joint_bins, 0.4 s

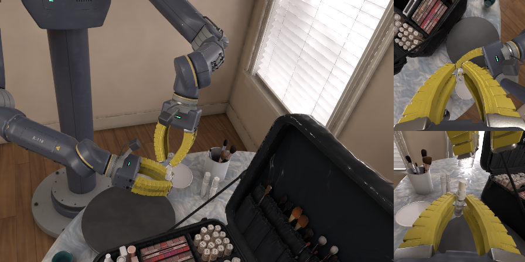R joints 38 12 -48 68 -98 27 -64, 738 82 851, 53 81 -24, 83 -55 0, 14. L joints 68 20 -64 75 -143 96 -31, 744 64 954, 23 -28 -93, -77 -64 0, 12. Camera 1238 -258 1505, -63 50 -60, 52 84 16

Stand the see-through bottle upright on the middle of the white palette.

127 128 127 129 126 126 131 0 129 113 127 102 131 118 117 0
